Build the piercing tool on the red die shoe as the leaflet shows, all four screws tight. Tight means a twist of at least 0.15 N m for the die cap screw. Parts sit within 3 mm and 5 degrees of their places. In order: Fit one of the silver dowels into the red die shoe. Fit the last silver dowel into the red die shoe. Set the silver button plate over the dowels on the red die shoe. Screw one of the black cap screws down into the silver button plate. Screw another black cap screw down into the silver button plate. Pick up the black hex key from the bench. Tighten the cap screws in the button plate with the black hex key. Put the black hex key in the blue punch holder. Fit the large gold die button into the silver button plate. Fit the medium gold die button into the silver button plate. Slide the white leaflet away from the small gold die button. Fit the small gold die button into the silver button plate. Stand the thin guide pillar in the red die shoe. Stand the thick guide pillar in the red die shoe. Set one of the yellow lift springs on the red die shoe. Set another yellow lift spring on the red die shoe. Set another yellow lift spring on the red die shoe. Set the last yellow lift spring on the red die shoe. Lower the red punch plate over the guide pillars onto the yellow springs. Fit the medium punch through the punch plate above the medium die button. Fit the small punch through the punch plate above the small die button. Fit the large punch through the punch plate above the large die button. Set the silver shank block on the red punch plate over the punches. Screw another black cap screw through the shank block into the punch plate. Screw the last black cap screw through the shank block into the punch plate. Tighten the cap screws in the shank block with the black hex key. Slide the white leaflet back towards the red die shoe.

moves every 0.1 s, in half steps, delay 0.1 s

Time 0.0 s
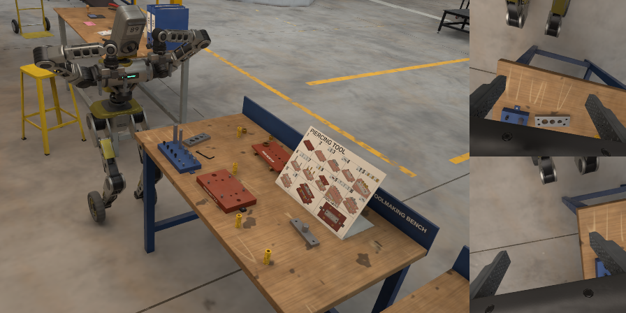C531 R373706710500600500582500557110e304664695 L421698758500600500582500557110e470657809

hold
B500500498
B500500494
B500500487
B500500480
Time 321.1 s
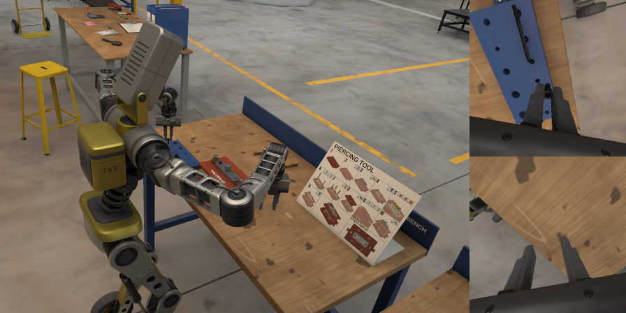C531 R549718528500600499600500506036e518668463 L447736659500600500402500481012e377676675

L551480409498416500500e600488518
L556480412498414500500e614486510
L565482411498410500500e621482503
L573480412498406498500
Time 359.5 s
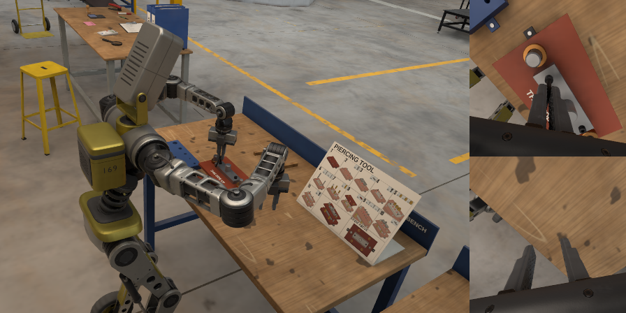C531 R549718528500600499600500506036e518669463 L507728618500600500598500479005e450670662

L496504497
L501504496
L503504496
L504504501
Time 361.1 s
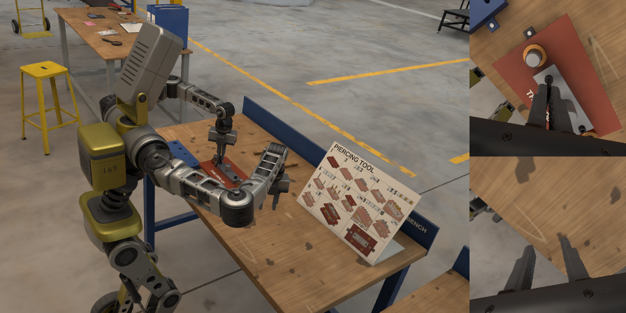C531 R549718528500600499600500506036e518669463 L507728618500600500598500479005e450670662

L500504500
hold
hold
L500504500500510500500
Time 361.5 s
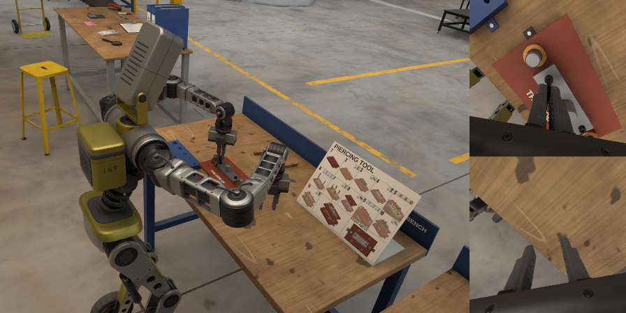C531 R549718528500600499600500506036e518669463 L507728618500600500598500479005e450670662

L498506500500522500500
L498506502500530500500
L498506502500536502500
L498506502500538502500
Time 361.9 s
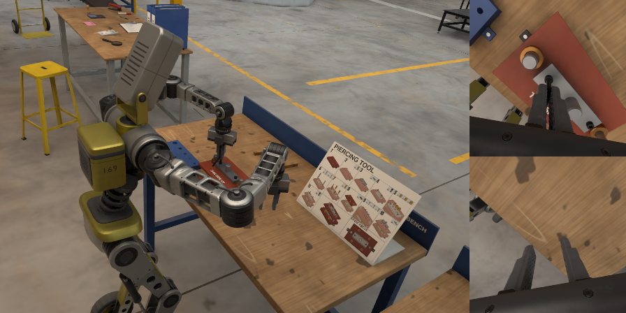C531 R549718528500600499600500506036e518669463 L507728618501600500593499462005e449670662

L498506502500540500500
L498506502500540500500
L498506502500538502500
L500506502500538502500
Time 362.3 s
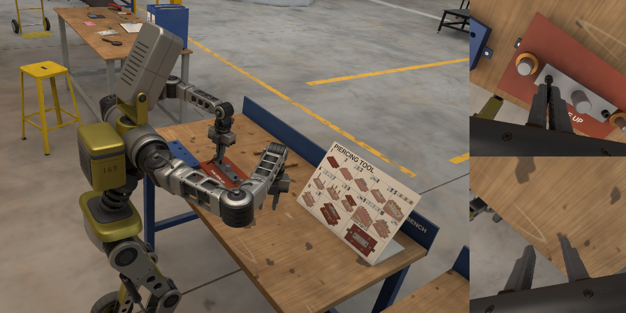C531 R549718528500600499600500506036e518669463 L507728618501600500578500437005e449671662

L500506502500540500500
L500506502500540500500e498496502
L500506502500540500500
L500502502500540500500
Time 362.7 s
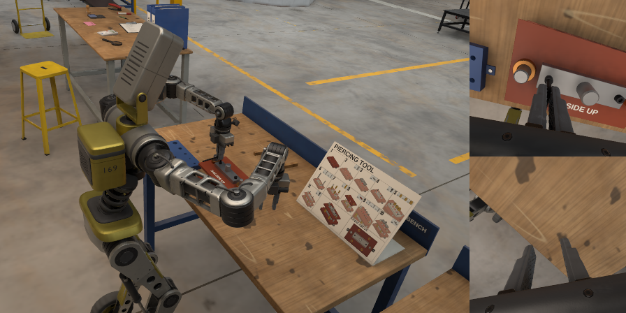C531 R549718528500600499600500506036e518669463 L506728619500600500556500417005e449671662

L500500502500538500500
L500500502500538500500
L500500502500540500500
L500500502500542498500
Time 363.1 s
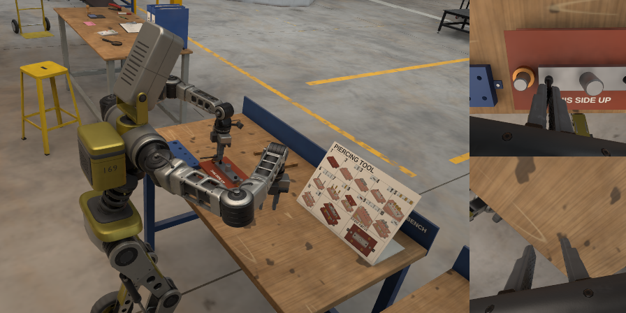C531 R549718528500600499600500506036e518669463 L506729619500600500530500404005e449671662

L500500500500498500500
hold
hold
hold
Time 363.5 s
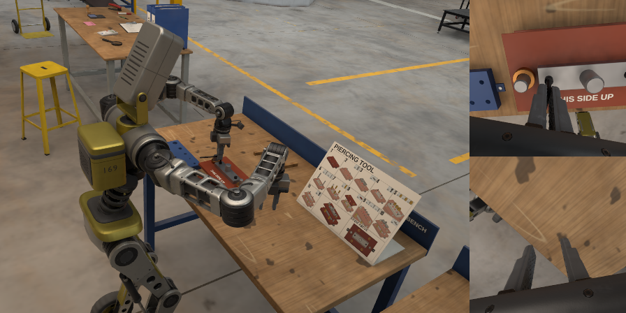C531 R549718528500600499600500506036e518669463 L506729619500600500527500404005e449671663

hold
L500500500500512500500
L500500502498524500500
L500500502498528500500
L500500502500528500500
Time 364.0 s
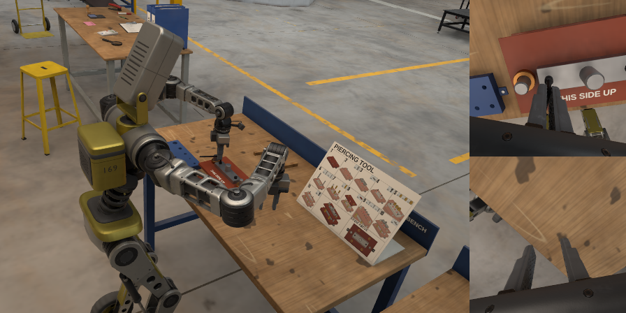C531 R549718528500600499600500506036e518669463 L506729620500600500516500401006e449671663

L500500502500520500500
hold
L500500500
hold
L500500500500504500500
L500500500500510500500
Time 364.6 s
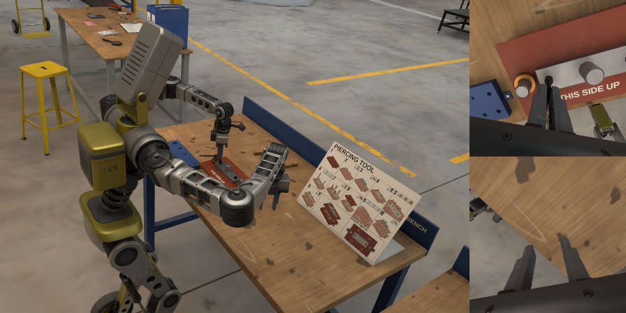C531 R549718528500600499600500506036e518669463 L506729620500600500507500400006e448671663

L500500502500518500500
L500500502498520500500
L500500502498518500500
hold
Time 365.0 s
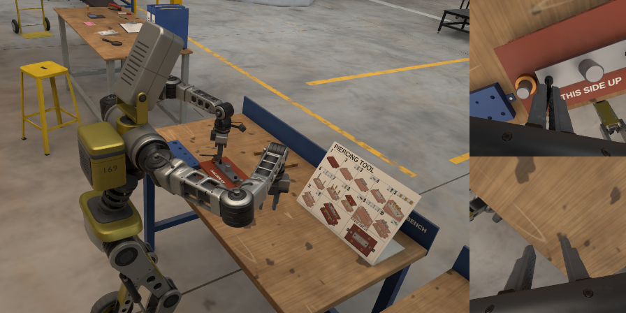C531 R549718528500600499600500506036e518669463 L506729620500600500498500400006e448672663

hold
L500498500500496500500
L500496500500488500500
L500494500500488500500
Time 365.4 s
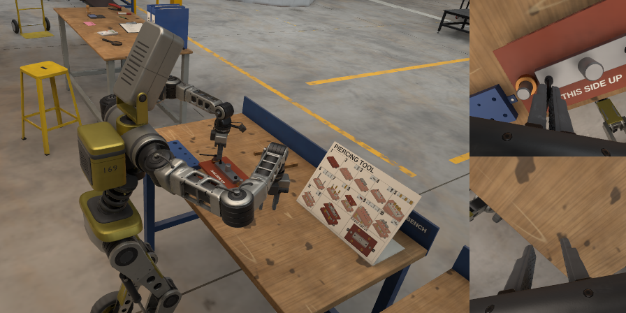C531 R549718528500600499600500506036e518669463 L506729620500600500497500400006e448672663

L500490500500490498500
L500494500500490500500
L500496498500490500500
hold
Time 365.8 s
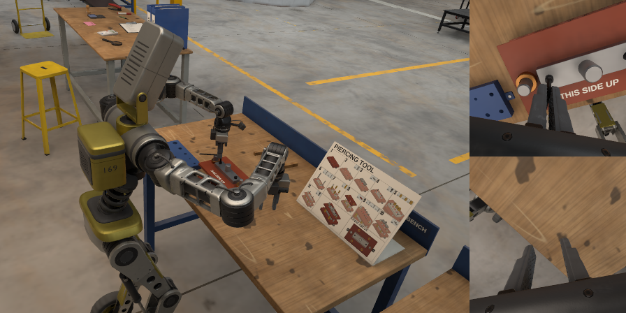C531 R549718528500600499600500506036e518668463 L506727620500600500505500400005e448671663

hold
hold
L500486500500490500500
L500470498500478500500
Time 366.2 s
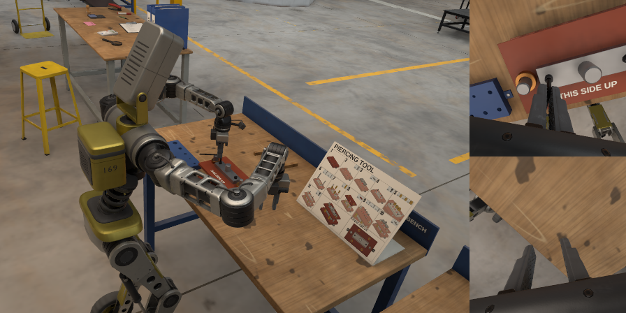C531 R549718528500600499600500506036e518669463 L506727620500600500508500400005e448671663

L508462489500458500500
L515460480500438500500
L521466469500430502500
L527476460500430500500
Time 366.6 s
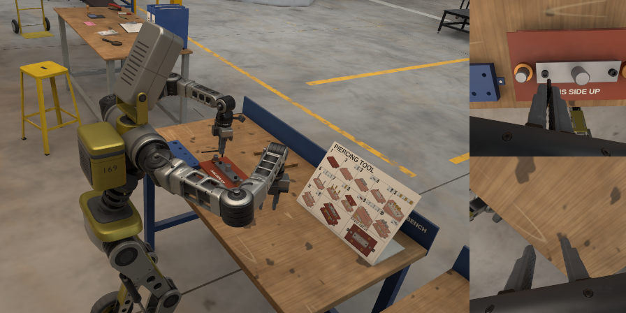C531 R549718528500600499600500506036e518669463 L508719617500600500538500408005e450667661

L531484454500430500500
L536488451498428500500
L536494449498428500500
L536498449500428500500
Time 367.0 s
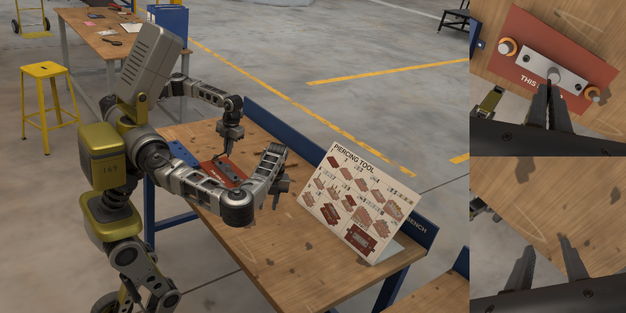C531 R549718528500600499600500506036e518668463 L515715608500600500581500441005e458663652

L534504453500428500500
L529510458500428498500
L523522467500430498500
L518530475500434500500
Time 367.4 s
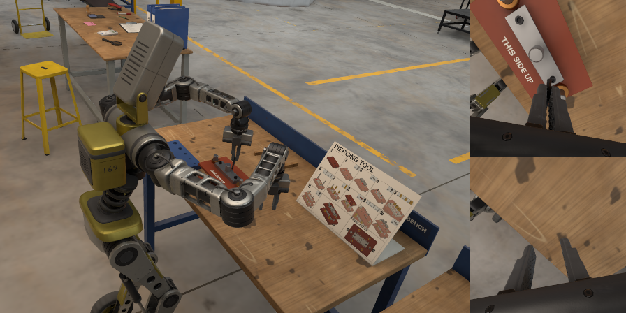C531 R549718528500600499600500506036e518668463 L522716597500600500600500492005e465663642

L510532485500450500500
L503528494500468500500
L500516500
L500504500500496500500
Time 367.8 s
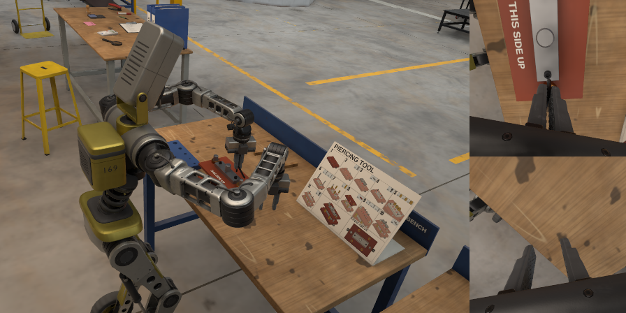C531 R549718528500600499600500506036e518668463 L525722593500600500595500531005e468665638

hold
hold
L498510498
L498522498498500500500
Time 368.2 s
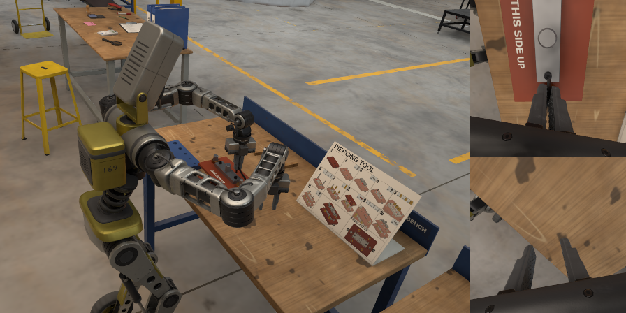C531 R549718528500600499600500506036e518669463 L525723593500600500595500532005e468666638

L500524498
L500518500
L500512500
L500508500
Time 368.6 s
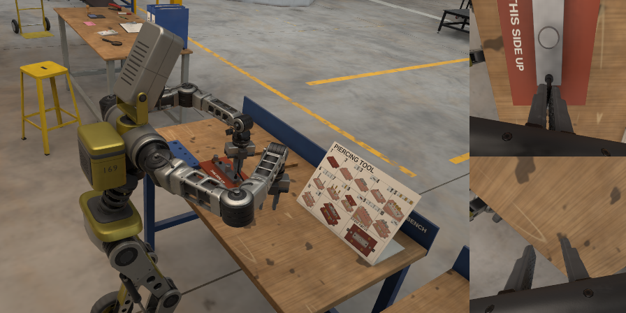C531 R549718528500600499600500506036e518669463 L524728593500600499595500533005e468668638

L500508500
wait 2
L500504500
L500502502
L502502502
hold
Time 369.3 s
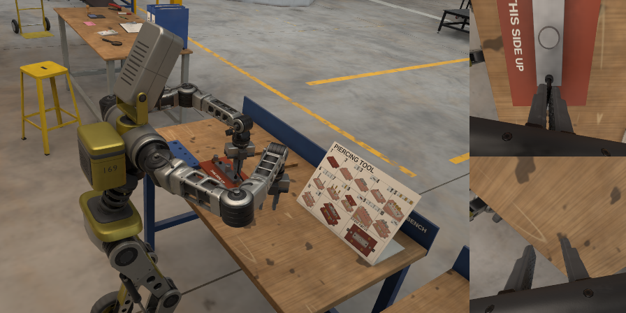C531 R549718528500600499600500506036e518669463 L524728593500600499595500533005e468668638

L500502502
L497502504
L496502501
L496502497
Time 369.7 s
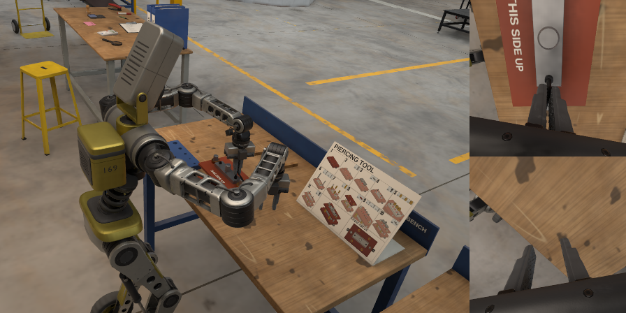C531 R549718528500600499600500506036e518669463 L524728593500600499595500532005e468668638

L501502496
L503502496
L502502500
L504502503
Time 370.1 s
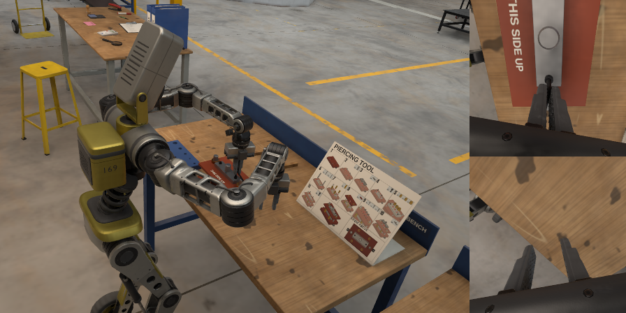C531 R549718528500600499600500506036e518669463 L525728593500600500595500533005e468668638

L499502504
L497502504
L496502501
L496502497
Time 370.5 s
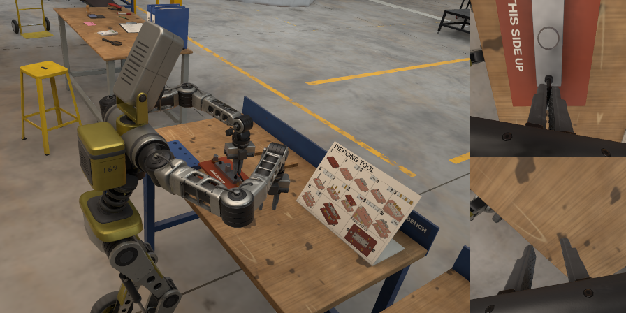C531 R549718528500600499600500506036e518669463 L524728593500600499595500532005e468668638

L499502496
L503502496
L504502501
L504502503
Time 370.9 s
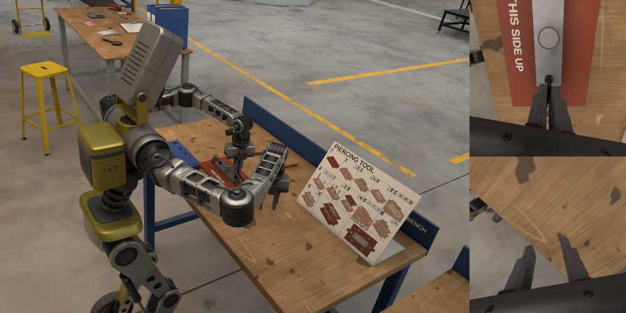C531 R549718528500600499600500506036e518669463 L525728593500600500595500533005e468668638

L499502504
L497502506
L498502502
L500502500
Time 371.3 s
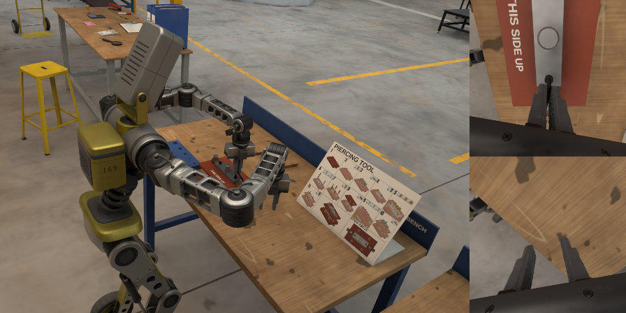C531 R549718528500600499600500506036e518669463 L524728593500600499595500532005e468668638

hold
hold
L500504500500510500500
L498504500500520500500
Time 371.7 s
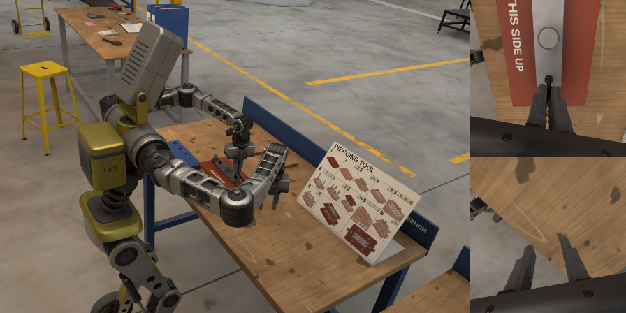C531 R549718528500600499600500506036e518669463 L524728593500600499595500532005e468668638

L498506500500530500500
L498506500500534500500
L498506500500528500500
L498506500500520500500
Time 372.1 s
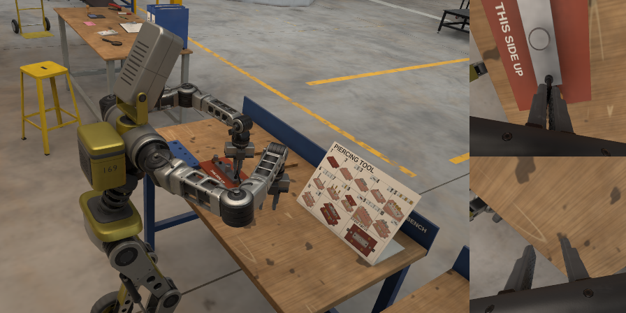C531 R549718528500600499600500506036e518668463 L524728593500600500599500513005e468668638

L500506500500514500500
L500506500500512500500
L500506500500514500500
L500506500500516500500
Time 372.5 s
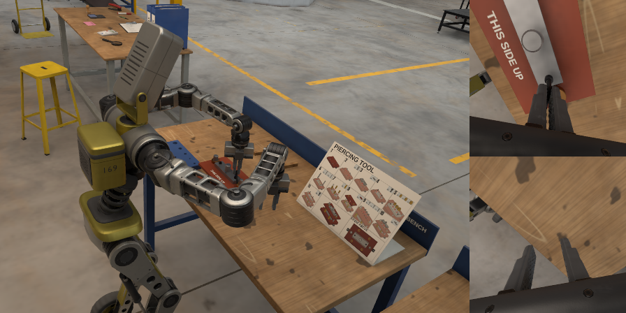C531 R549718528500600499600500506036e518669463 L524728593500600500600500501005e468668638

L498506500500524500500
L498506502500534500500
L498504502498538502500
L498504502500540502500
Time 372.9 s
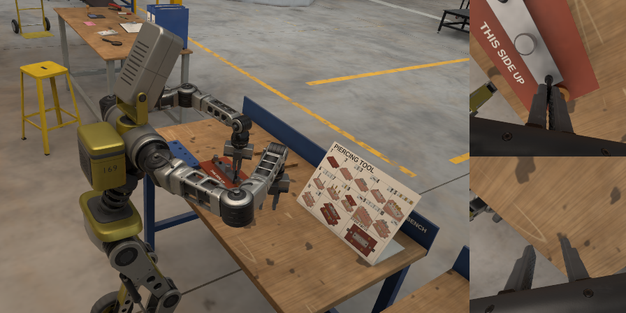C531 R549718528500600499600500506036e518669463 L524728593501600500598499483005e468669639

L498504502500540500500
L498502500500538498500
L498500502500538500500
L500500500500492500500
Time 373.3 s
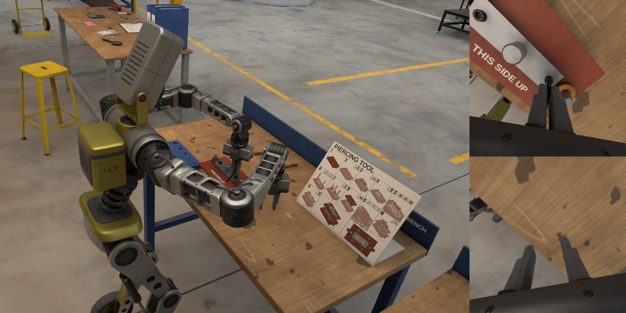C531 R549718528500600499600500506036e518669463 L523728593500600500589500455005e468669639

hold
hold
hold
hold
L500500500500512500500
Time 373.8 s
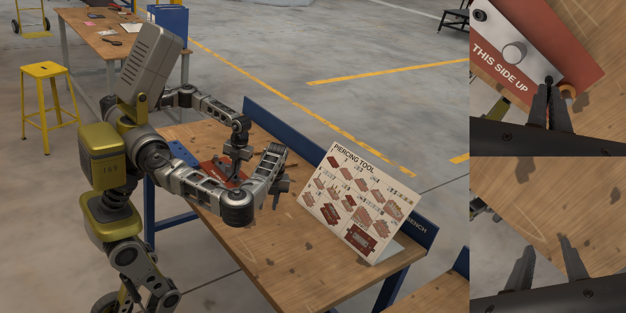C531 R549718528500600499600500506036e518669463 L523729593500600500591499458005e468669639

L500500502500526502500
L498500502500530502500
L498500502500528500500
L500500500500518498500
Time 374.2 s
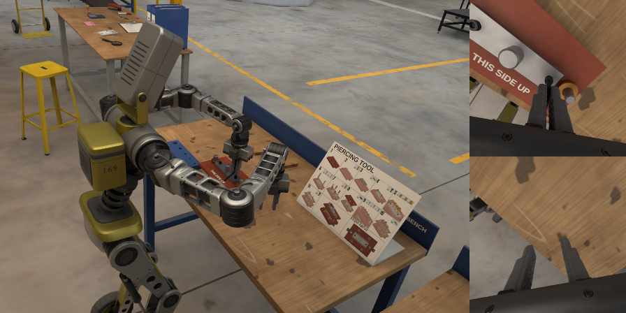C531 R549718528500600499600500506036e518668463 L523728593499600499584500446005e468670639

L500500500
L500500500500504500500
hold
hold
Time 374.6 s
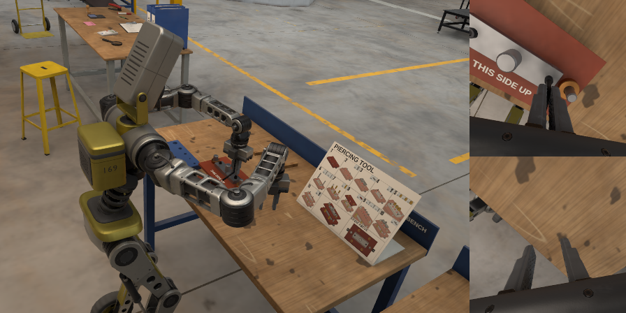C531 R549718528500600499600500506036e518669463 L523728593499600500580500440006e468670639

L500500500500510498500
L500500502500518498500
L500500502500520500500
L500500502500518500500
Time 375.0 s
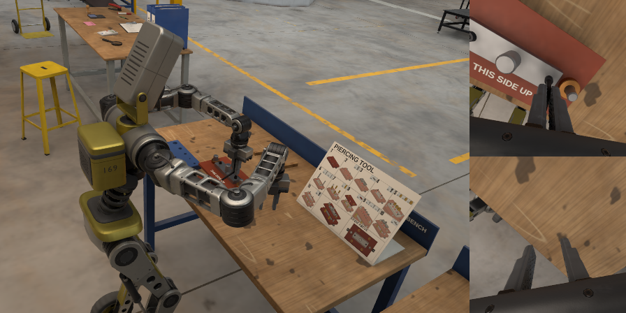C531 R549718528500600499600500506036e518669463 L523729593500600500576500435006e468670639

L500500500500512498500
hold
hold
L500498500500496500500
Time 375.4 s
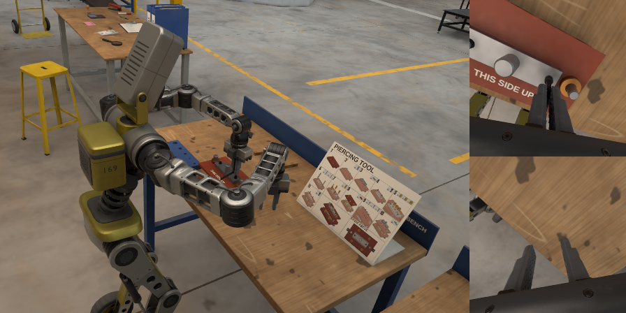C531 R549718528500600499600500506036e518669463 L523729593500600500572500430006e468670639

L500496500500488500500
L500492500500488498500
L500490500498490498500
L500494500498490500500
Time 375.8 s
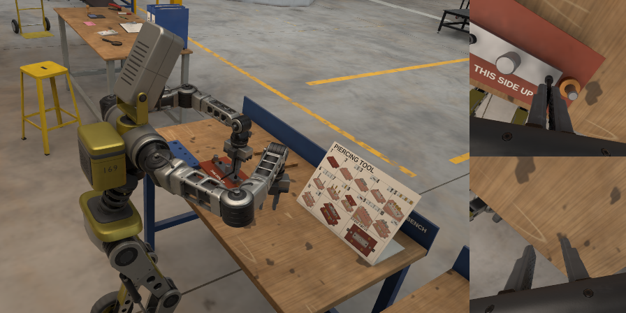C531 R549718528500600499600500506036e518669463 L523728593500600500576500435006e467669639

L500496500500490502500
hold
L500500498500498500500
L500500500500498500500
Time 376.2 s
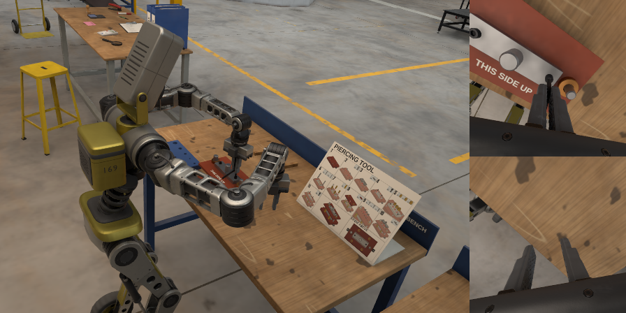C531 R549718528500600499600500506036e518669463 L523727593500600499580500440005e467669639

L500500500
L500496500
L498478502500494500500
L487460506502486498500
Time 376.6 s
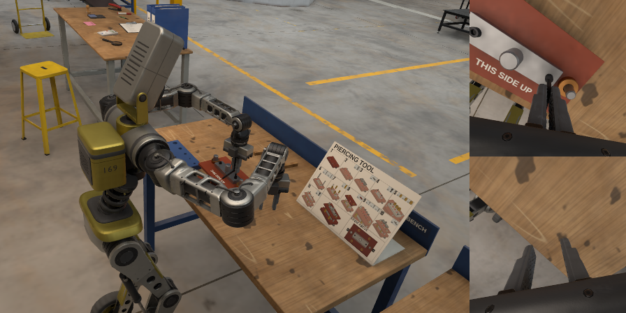C531 R549718528500600499600500506036e518669463 L523726593500600500581500441005e467669639

L452462525504472499500
L414478545504460499500
L393500560504458499500
L384518567506460499500
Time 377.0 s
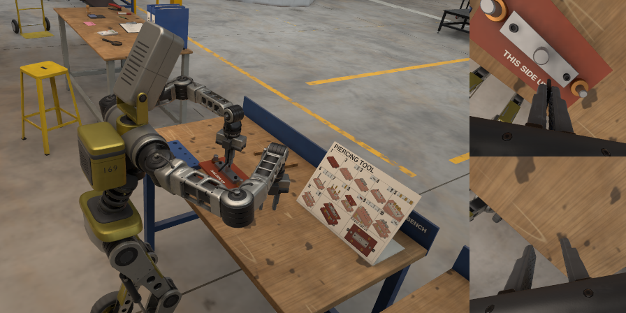C531 R549718528500600500600500506036e518669463 L513719599501600502591500458005e461663648

L387526573506460501500
L390528580506458501500
L397528589506458501500
L404528596506458503500
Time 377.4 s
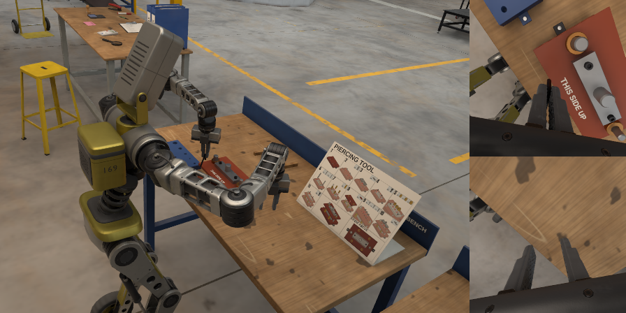C531 R549718528500600500600500506036e518669463 L488724615502600507599499488005e442663667

L411528603506458503500
L418530609506458503500e375516537
L428532612506460503500e379516523
L438536610506460503500
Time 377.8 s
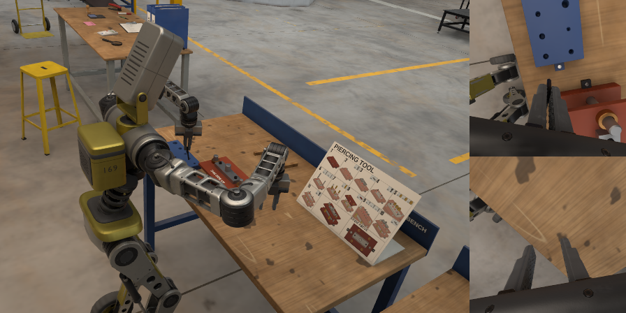C531 R549718528500600500600500506036e518669463 L468730637498599511598500520005e415667678

L450552587506462503500
L466564561506466503500
L483562534506474503500
L492552513504484501500
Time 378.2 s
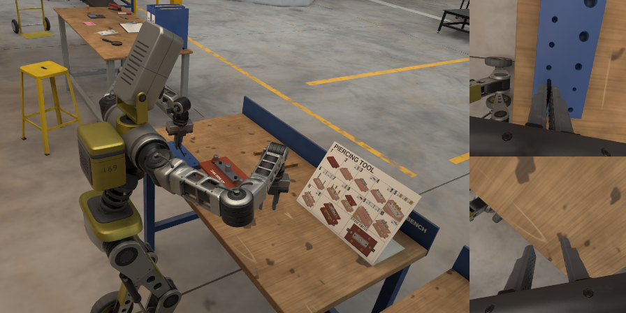C531 R549718528500600499600500506036e518668463 L457741656492599513588501547005e398673679

L497528504502492500500
L500508500
hold
hold
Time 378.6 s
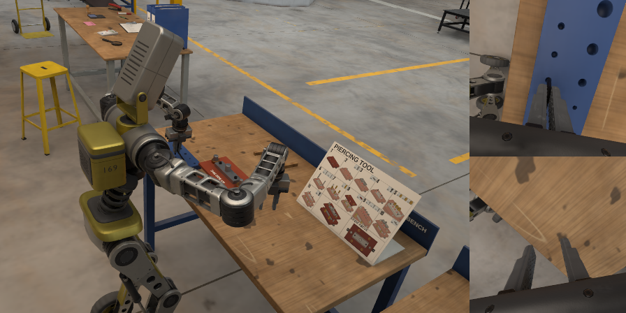C531 R549718528500600499600500506036e518668463 L456748658490599514584500554005e398675679

L500500500
L502504500
L502508498
L502510498498500498500
L502508498
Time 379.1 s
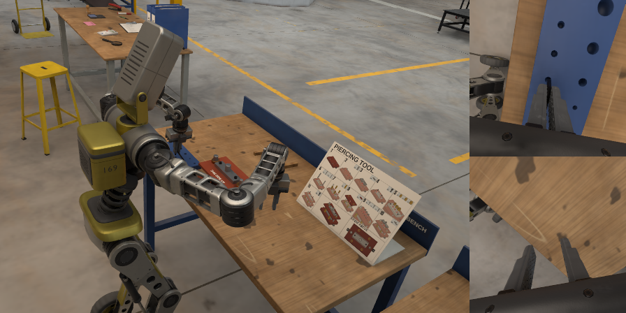C531 R549718528500600499600500506036e518668463 L457749658490599514584501554005e399676679

L500508498
L500510498
L500510500
L500508500
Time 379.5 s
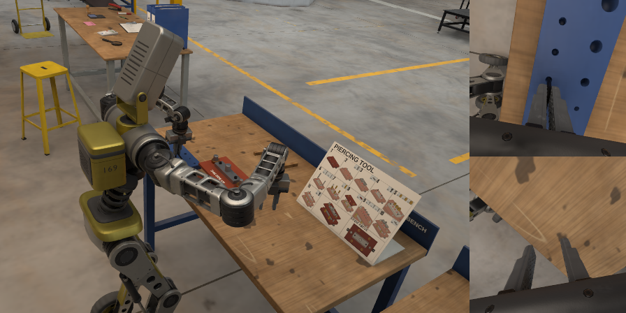C531 R549718528500600499600500506036e518668463 L457751658491599513584500554005e399677679

L500510500
L500510500
L500508500
L500508500
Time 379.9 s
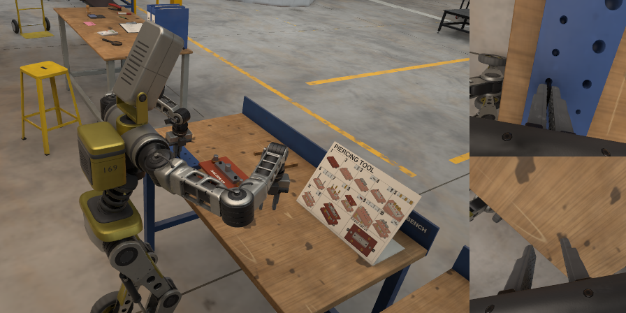C531 R549718528500600499600500506036e518668463 L457753658491599513584500554005e399677679

hold
L500502498500500500517
hold
hold
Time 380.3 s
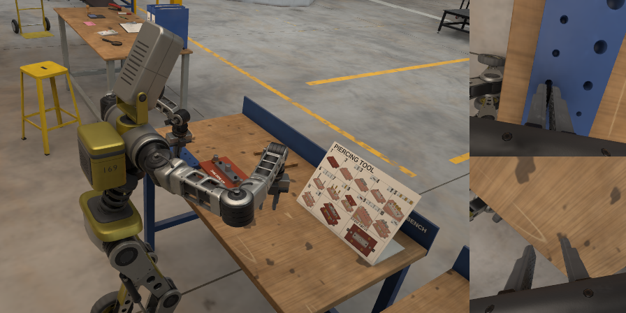C531 R549718528500600499600500506036e518668463 L457754658491599514584500554020e400678679

hold
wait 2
L500476502e498484502
L500448502
L500418500
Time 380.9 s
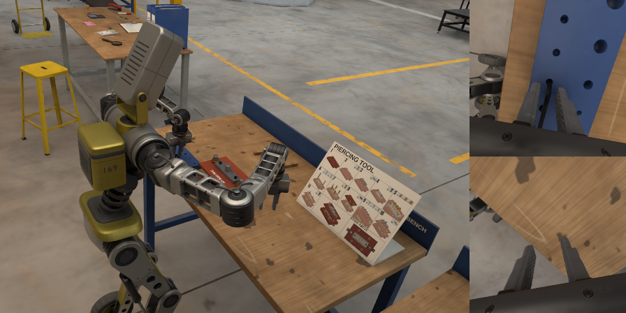C531 R549718528500600499600500506036e518669463 L457753658491599513584500554022e399676679

L500402500
L500416500
L500442500
L500470500
